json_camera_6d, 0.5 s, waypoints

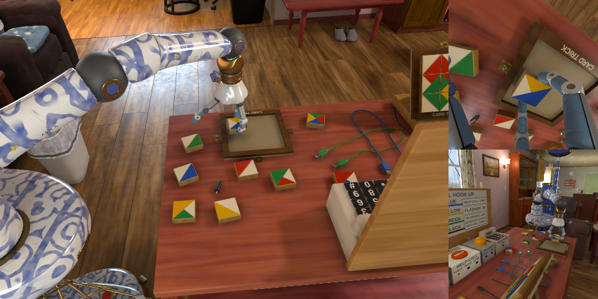R 24 -82 936, 4 73 69, 100 -8 3, 109, tips 0 -112 126, 33 17 149, -33 17 149. Base. Camera 1426, -4 -72 -69
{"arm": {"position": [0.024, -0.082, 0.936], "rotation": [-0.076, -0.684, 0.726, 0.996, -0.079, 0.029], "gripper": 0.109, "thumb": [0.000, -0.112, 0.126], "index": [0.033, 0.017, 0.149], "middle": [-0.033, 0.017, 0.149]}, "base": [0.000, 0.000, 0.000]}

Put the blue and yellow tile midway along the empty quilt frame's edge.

{"arm": {"position": [0.021, -0.074, 0.942], "rotation": [-0.068, -0.688, 0.723, 0.997, -0.069, 0.028], "gripper": 0.094, "thumb": [0.000, -0.111, 0.127], "index": [0.026, 0.016, 0.148], "middle": [-0.026, 0.016, 0.148]}, "base": [0.000, 0.000, 0.000]}
